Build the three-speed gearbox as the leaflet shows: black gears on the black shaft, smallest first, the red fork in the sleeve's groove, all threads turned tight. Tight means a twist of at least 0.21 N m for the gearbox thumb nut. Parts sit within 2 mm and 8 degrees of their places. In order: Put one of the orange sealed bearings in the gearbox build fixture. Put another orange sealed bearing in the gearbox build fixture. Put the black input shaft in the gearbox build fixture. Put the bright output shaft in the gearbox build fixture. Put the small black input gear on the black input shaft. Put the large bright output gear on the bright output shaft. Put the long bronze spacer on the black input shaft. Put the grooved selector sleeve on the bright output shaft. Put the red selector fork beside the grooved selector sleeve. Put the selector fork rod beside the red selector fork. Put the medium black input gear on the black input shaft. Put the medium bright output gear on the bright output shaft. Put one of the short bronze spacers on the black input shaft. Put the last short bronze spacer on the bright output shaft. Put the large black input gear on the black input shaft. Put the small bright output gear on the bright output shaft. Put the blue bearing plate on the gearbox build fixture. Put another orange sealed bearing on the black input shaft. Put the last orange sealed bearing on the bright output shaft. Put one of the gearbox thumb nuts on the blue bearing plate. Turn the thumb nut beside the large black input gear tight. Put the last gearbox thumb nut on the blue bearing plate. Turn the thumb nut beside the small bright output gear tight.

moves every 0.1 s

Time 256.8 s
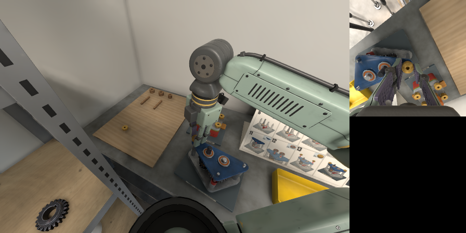C545 R520588315500600500459500591026e587548257 E503544

R501501500500557500500e492479486
R501501500500556500500e496493496
R500501501500556500500e499498500
R500501501500557500500e500502503
R501501501500558500500e500500501
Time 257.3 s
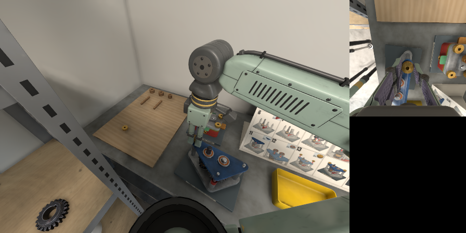C545 R521588315500600500555500584026e585543254 E503544

R501501501500557500500e500501501
R501501501500558500500e500500501
R501501501500557500500e500502502
R501501501500558500500e500500500
R501500502500557500500e501503502
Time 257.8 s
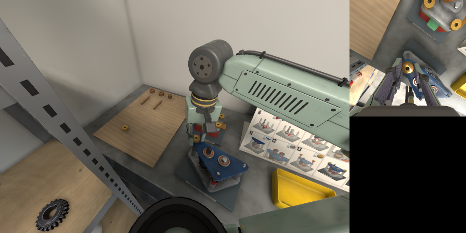C545 R520588315500600500600500498026e585543254 E503544

R501500502500557500500e500500500
R501500502500557500500e499498498
R502500501501558499500e500499498
R502500501501557499500e501503501
R502500501500556499500e501501501
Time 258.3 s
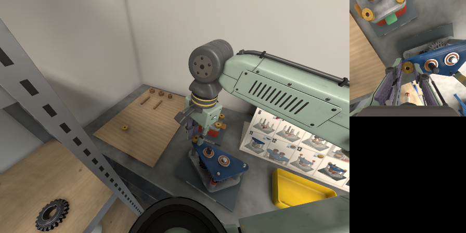C545 R520588315500600500551500414026e585543254 E503544

R502500501500557500500e499497498
R502500501500557499500e499497499
R502500501500553499500e500500500
R502500501500534499500e501502501
R502500501500514500500
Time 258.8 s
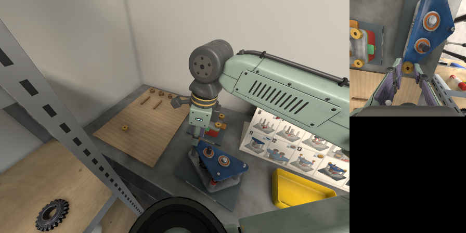C545 R520588315500600500466500406026e585543254 E503544

hold
hold
R500500500500500500500
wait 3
R501500500500498500510
R502500500500493499509
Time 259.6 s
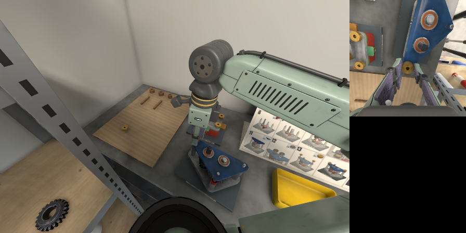C545 R520588315499600500465500406027e585544254 E503544

R501500501500475499500
R500500501500456500500e507523517
R500501500500444500500e505519513
R500501499500443500500e502507504
R500500499500443500500e500501502
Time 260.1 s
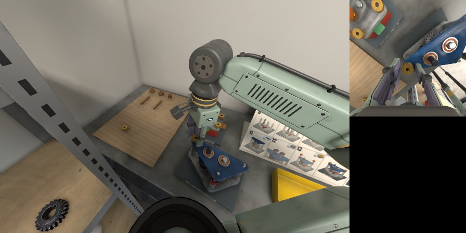C545 R521588315500600500538500408035e587551259 E503544

R500500501500443500500e499497499
R500500501500442500500e500500500
R500500500500443500500e500502502
R500500500500443500500e501501501
R500500500500442500500e499496498
